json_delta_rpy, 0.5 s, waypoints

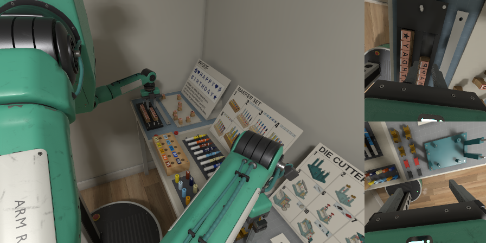R 405 -424 267, 0 0 -100, 0 -100 0, 110. L 384 480 48, 0 0 -100, 100 4 0, 32. Base. Camera 187 -626 740, 28 76 -59, 94 -34 1

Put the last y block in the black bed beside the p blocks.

{"right": {"position": {"x": 0.1, "y": -0.1, "z": -0.1}, "rotation": {"roll": 0.0, "pitch": -0.1, "yaw": 0.0}}, "left": {"position": {"x": 81.9, "y": 3.3, "z": 21.0}, "rotation": {"roll": 0.1, "pitch": 0.1, "yaw": -37.1}}, "base": {"forward": 0.0, "left": 0.1, "turn_left": 0.0}}
